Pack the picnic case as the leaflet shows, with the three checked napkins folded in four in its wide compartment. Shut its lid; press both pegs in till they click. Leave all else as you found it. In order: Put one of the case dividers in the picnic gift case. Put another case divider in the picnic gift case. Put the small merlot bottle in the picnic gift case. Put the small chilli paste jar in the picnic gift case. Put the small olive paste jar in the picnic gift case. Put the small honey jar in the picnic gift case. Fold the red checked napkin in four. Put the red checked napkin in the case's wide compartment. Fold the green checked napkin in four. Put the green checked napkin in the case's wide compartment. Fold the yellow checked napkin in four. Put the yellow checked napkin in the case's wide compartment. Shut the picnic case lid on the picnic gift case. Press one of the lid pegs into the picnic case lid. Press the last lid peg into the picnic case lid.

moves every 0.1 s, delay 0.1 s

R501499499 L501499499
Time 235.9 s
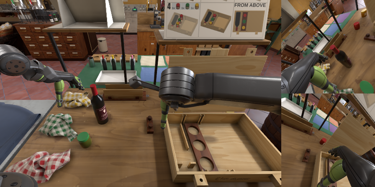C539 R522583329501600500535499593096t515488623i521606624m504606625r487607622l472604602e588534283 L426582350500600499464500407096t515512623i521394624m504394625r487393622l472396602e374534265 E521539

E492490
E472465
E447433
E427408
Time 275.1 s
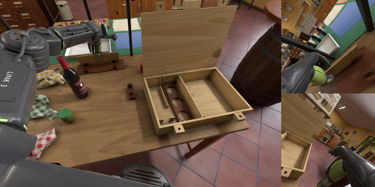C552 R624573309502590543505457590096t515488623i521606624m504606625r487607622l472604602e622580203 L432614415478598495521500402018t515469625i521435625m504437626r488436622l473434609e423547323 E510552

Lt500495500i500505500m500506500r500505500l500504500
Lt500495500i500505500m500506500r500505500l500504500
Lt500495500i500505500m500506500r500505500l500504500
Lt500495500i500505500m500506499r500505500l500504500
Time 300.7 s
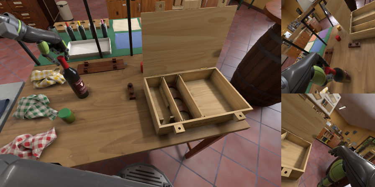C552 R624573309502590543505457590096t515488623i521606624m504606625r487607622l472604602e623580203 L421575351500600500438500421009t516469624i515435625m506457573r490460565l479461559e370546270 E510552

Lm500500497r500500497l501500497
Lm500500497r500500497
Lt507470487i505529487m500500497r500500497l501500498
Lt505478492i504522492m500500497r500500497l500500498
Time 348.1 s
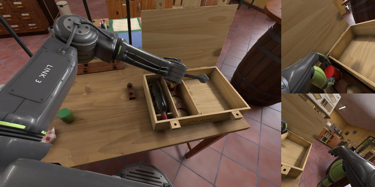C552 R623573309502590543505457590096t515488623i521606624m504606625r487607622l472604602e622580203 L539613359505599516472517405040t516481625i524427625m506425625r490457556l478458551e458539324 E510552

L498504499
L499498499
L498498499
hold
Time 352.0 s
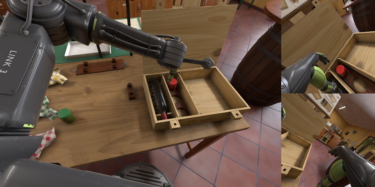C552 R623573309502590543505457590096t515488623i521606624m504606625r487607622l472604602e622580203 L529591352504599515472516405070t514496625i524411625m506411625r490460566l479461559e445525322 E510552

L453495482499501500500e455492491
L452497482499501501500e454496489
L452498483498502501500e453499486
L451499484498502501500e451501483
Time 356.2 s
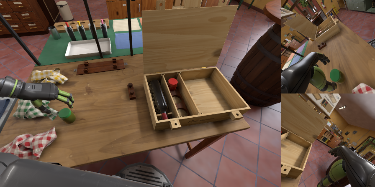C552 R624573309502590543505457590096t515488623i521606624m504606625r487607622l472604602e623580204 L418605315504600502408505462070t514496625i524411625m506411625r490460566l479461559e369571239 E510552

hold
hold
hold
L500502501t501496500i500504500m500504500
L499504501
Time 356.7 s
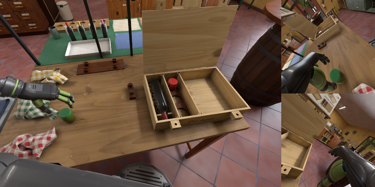C552 R624573309502590543505457590096t515488623i521606624m504606625r487607622l472604602e623580204 L418605316504600502408505462070t514496625i524411625m506411625r490460566l479461559e369571239 E510552

L498508500
L497511500t500495500i499503500m500503500
L498512501t500501500i499500500m500501500
L499512501t499500500i500499500
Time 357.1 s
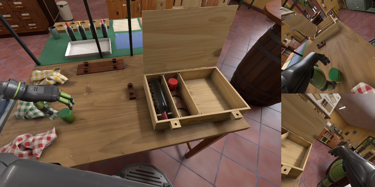C552 R624573309502590543505457590096t515488623i521606624m504606625r487607622l472604602e623580204 L417609316504600502408505462062t515492625i524415625m506415625r490460566l479461559e369571238 E510552

L500512500t500501500m500499500
L500511501e501504499
L500508501
L500505501
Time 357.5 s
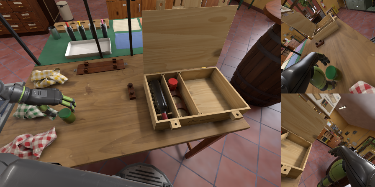C552 R624573309502590543505457590096t515488623i521606624m504606625r487607622l472604602e623580204 L417614316504600502408505462062t515492625i524415625m506415625r490460566l479461559e370571238 E510552

hold
hold
hold
Lt500496500i500505500m500505500
hold
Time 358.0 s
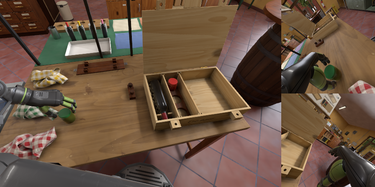C552 R624573309502590543505457590096t515488623i521606624m504606625r487607622l472604602e623580204 L417615316504600502408505462062t515492625i524415625m506415625r490460566l479461559e370572237 E510552

Lt500496500i500505500m500505500
Lt500496500i500505500m500505500
Lt500496500i500505500m500505500
Lt500496500i500505500m500505500
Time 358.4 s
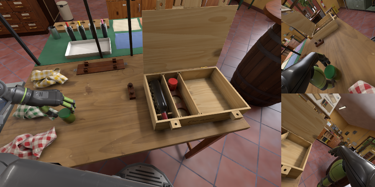C552 R624573309502590543505457590096t515488623i521606624m504606625r487607622l472604602e623580204 L417615316504600502408505462052t515487625i524421625m506421625r490460566l479461559e370572237 E510552

Lt500496500i500505500m500505500
Lt500496500i500505500m500505500
Lt500499500i500501500m500501500
Lt500490498i499503499m500503498r500500499l500500499
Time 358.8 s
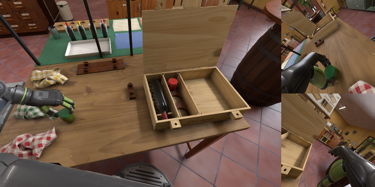C552 R624573309502590543505457590096t515488623i521606624m504606625r487607622l472604602e623580204 L417615316504600502408505462043t515484625i524426626m506426626r490460566l479461559e370572237 E510552

Lt501481496i499507498m500507497r500500497l500500497
Lt502476495i499511498m500511497
Lr500500497
Lt502477495i499513498m500512497r500500497l501499498
Ll501499498
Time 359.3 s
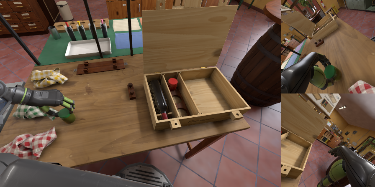C552 R624573309502590543505457590096t515488623i521606624m504606625r487607622l472604602e623580204 L417615316504600502408505462040t515481624i524426625m506426625r490460563l479461557e370572237 E510552

Lr500500497l501499498
Lr500500497l500500498
hold
Lr500499498l500500498
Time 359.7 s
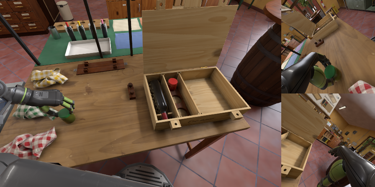C552 R624573309502590543505457590096t515488623i521606624m504606625r487607622l472604602e623580204 L417615316504600502408505462040t515482624i524427625m507427625r491460559l479460553e370572237 E510552

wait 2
L500495500r499499499l500499499
L500490500
L500488501
L500488501r500499499l500499499
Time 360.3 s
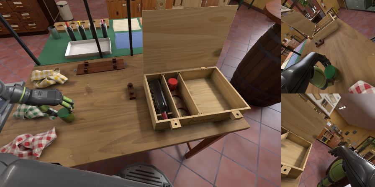C552 R624573309502590543505457590096t515488623i521606624m504606625r487607622l472604602e623580204 L417613316504600502408505462040t515482624i524427625m507427625r490458557l479459552e370571237 E510552

L501492500
hold
L500499501
L500499501
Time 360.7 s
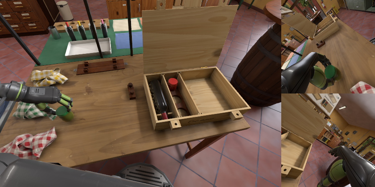C552 R624573309502590543505457590096t515488623i521606624m504606625r487607622l472604602e623580204 L417610315504600502408505462040t515482624i524427625m507427625r490458556l478458551e370571238 E510552

L500498501
L502491503
L506481507
L513471512e496491519
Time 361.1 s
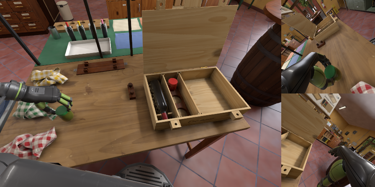C552 R624573309502590543505457590096t515488623i521606624m504606625r487607622l472604602e623580204 L417609316504600502408505462040t515482624i524427625m507427625r490458556l478458551e369570239 E510552

L520466516t503476495r500499500e496487528
L528470520500497500500e496478532
L536479521500494499500e497472532
L541485521500494499500e500469536
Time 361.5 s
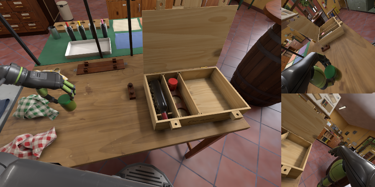C552 R624573309502590543505457590096t515488623i521606624m504606625r487607622l472604602e623580204 L425596323504600502408504461040t516482625i524427626m507427625r490457556l478458551e368564249 E510552

L541488520500495500500
L543490519500494500500
L544493518500494499500
L545494516501495499500
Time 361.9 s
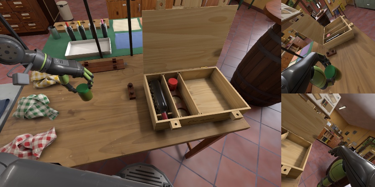C552 R624573309502590543505457590096t515488623i521606624m504606625r487607622l472604602e623580204 L443591331503600502412504453040t516482625i524427626m507427625r490457556l478458551e369549266 E510552

L546494514501494500500
L546495511501491500500
L546496509501489499500
L547496508501487499500
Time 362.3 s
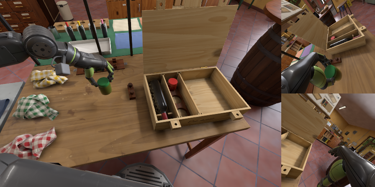C552 R624573309502590543505457590096t515488623i521606624m504606625r487607622l472604602e623580203 L463589337503600502417504444040t516482625i524427626m507427625r490457556l478458551e377536284 E510552

L547496507500487499500
L548496506500487499500
L547497505500487499500e547478534
L547497504500487499500
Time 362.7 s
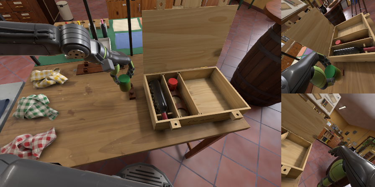C552 R624573309502590543505457590096t515488623i521606624m504606625r487607622l472604602e623580203 L484588340503600503429504430040t516482625i524427626m507427625r490457556l478458551e393525301 E510552

L547497504501487499500
L546498503501486499500
L546498502500485499500e559489519
L546499500500485500500e561491515
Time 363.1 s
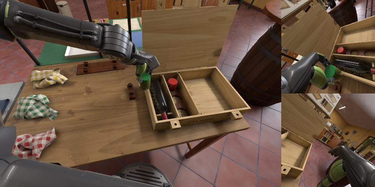C552 R624573309502590543505457590096t515488623i521606624m504606625r487607622l472604602e622580203 L505588342502600504444505417040t516482625i524427626m507427625r490457556l478458551e415519314 E510552

L547499497500484500500e563494511
L546500495500484499500e562497506
L545502494500483499500e562499501
L541506495500483500500e560504498
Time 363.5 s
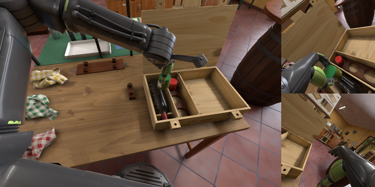C552 R624573309502590542505457590096t515488623i521606624m504606625r487607622l472604602e622580203 L525588342501600504465504406040t516482625i524427626m507427625r490457556l478458551e442516319 E510552

L536512497500485500500e553512497
L524525499501489500500e537530504
L512536499501493500500e521546511
L504531500500496499500e508543511
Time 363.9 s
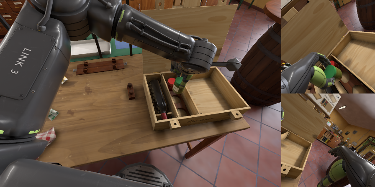C552 R623573309502590543505457590096t515488623i521606624m504606625r487607622l472604602e622580204 L541595341500600504487504401040t516482625i524427626m507427625r490457556l478458551e463523319 E510552

L500520500500499499500e502530507
L498508500e500514503
hold
hold
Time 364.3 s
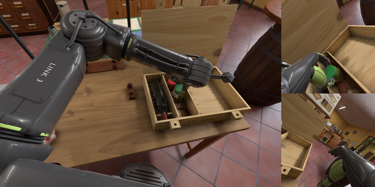C552 R623573309502590542505457590096t515488623i521606624m504606625r487607622l472604602e622580203 L542605341500600504490504401040t516482625i524427626m507427625r490457556l478458551e465536322 E510552

hold
hold
hold
L498498499
L498498498
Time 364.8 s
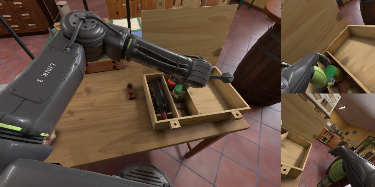C552 R623573309502590543505457590096t515488623i521606624m504606625r487607622l472604602e622580203 L542605341500600505490505401040t516482625i524427626m507427625r490457556l478458551e465536322 E510552

hold
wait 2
L499499499
L499501499e501507501
L499503499e500512502
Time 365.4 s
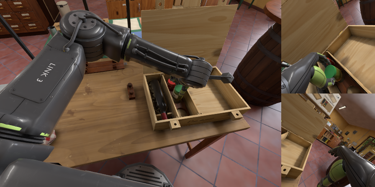C552 R623573309502590543505457590096t515488623i521606624m504606625r487607622l472604602e622580203 L542605341500600505490505401040t516482625i524427626m507427625r490457556l478458551e465536322 E510552

L499504499e499512502
L499503499e501509501
L499503499
L499503499
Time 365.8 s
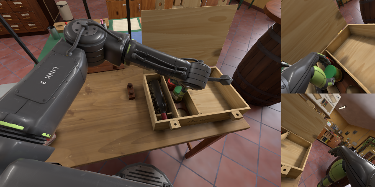C552 R623573309502590543505457590096t515488623i521606624m504606625r487607622l472604602e622580203 L542607341500600505490505401040t516482625i524427626m507427625r490457556l478458551e464541323 E510552

L499504499e502507500
L499504499e500511501
L499503500e501513501
L499502500e502509500
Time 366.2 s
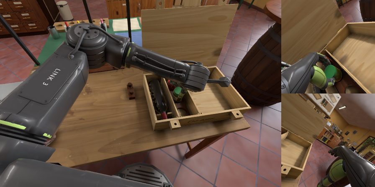C552 R623573309502590543505457590096t515488623i521606624m504606625r487607622l472604602e622580203 L542609341500600505490505401040t516482625i524427626m507427625r490457556l478458551e464544324 E510552

L498504499
L498503498
L499502499
L499504500
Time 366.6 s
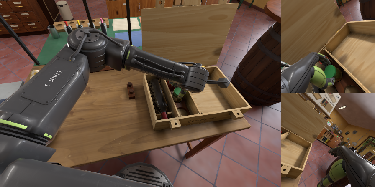C552 R623572309502590543505457590096t515488623i521606624m504606625r487607622l472604602e623579204 L542610341500600505490505401040t516482625i524427626m507427625r490457556l478458551e464546324 E510552

L499504500
L499503499
L499503499
L499503499
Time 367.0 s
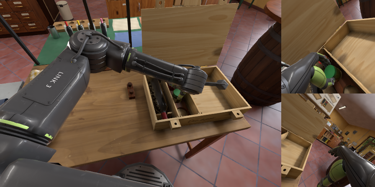C552 R623572309502590543505457590096t515488623i521606624m504606625r487607622l472604602e623579204 L542612341500600505490505401040t516482625i524427626m507427625r490457556l478458551e464547324 E510552

L499504499
L499498499
hold
hold
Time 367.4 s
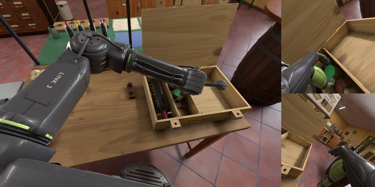C552 R623572309502590543505457590096t515488623i521606624m504606625r487607622l472604602e623579204 L542613341500600505490505401040t516482625i524427626m507427625r490457556l478458551e465548324 E510552

hold
hold
hold
L499499499t502484497i498508498m500507498
Lt500496500i500502500m500502500
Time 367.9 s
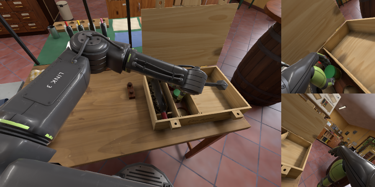C552 R623572309502590543505457590096t515488623i521606624m504606625r487607622l472604602e623579204 L542613341500600505490505401040t516482625i524427626m507427625r490457556l478458551e464548324 E510552

Lt500502500i500498500m500499500
Lt500503500i500497500m500497500
Lt500505500i500494500m500494500r500501501l500500501
Li500494500m500494500r500502503l500502504
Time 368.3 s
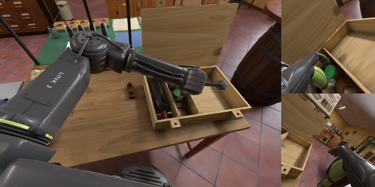C552 R623572309502590543505457590096t515488623i521606624m504606625r487607622l472604602e623579204 L542613341500600505490505401046t516484625i524424626m507424625r490457556l478458551e464548324 E510552

Lt499502500i500497500m500497500r500503505l500501503
L498499499t499500500r500502506l500501504
Lt499499500
Lr500500504l501502504
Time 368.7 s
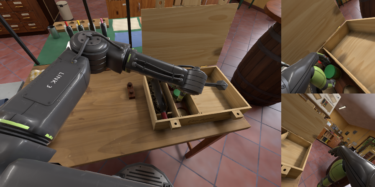C552 R623572309502590543505457590096t515488623i521606624m504606625r487607622l472604602e623579204 L542613341500600505490505401053t515487625i524420626m507420625r490460562l478459555e464548324 E510552

hold
Lr500500502l501501503
hold
Lr500500501
hold
Re497497498 L499497499
